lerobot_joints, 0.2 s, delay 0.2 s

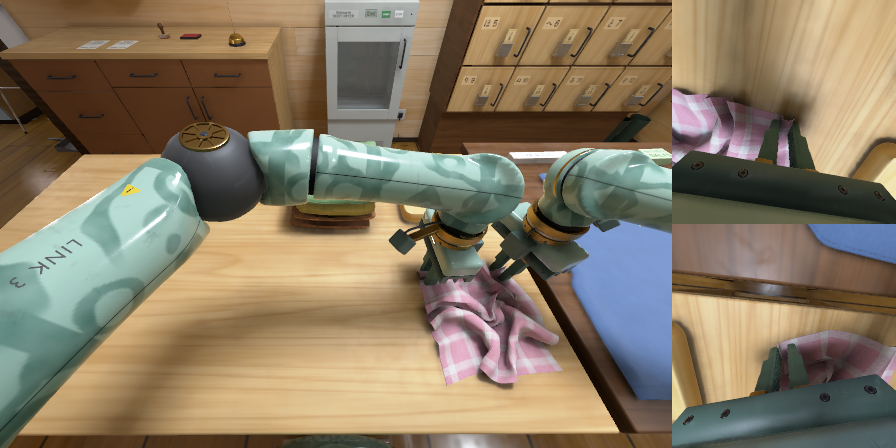R joints 97 70 -89 124 116 -103 -23, 439 -307 14, 0 1 -100, -94 -33 0, 12. L joints 106 -18 -99 72 123 -97 33, 431 -170 13, 0 -1 -100, 100 6 0, 14. Torso joints 188. Base. Head 0 50. Camera 212 0 416, 64 0 -77, 0 -100 0
{"right_j1.pos": 97.1, "right_j2.pos": 70.2, "right_j3.pos": -88.8, "right_j4.pos": 124.2, "right_j5.pos": 116.4, "right_j6.pos": -103.0, "right_j7.pos": -22.8, "right_grip.pos": 11, "left_j1.pos": 106.0, "left_j2.pos": -18.2, "left_j3.pos": -98.8, "left_j4.pos": 72.3, "left_j5.pos": 122.8, "left_j6.pos": -97.3, "left_j7.pos": 33.2, "left_grip.pos": 13, "t1.pos": 188.3, "forward.pos": 0.0, "left.pos": 0.0, "turn_left.pos": 0.0, "pan.pos": 0.0, "tilt.pos": 50.0}

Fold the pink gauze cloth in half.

{"right_j1.pos": 96.5, "right_j2.pos": 70.7, "right_j3.pos": -88.8, "right_j4.pos": 125.0, "right_j5.pos": 115.1, "right_j6.pos": -102.1, "right_j7.pos": -22.9, "right_grip.pos": 8, "left_j1.pos": 105.9, "left_j2.pos": -18.3, "left_j3.pos": -99.0, "left_j4.pos": 72.4, "left_j5.pos": 122.6, "left_j6.pos": -97.2, "left_j7.pos": 33.3, "left_grip.pos": 8, "t1.pos": 187.9, "forward.pos": 0.0, "left.pos": 0.0, "turn_left.pos": 0.0, "pan.pos": 0.0, "tilt.pos": 50.0}
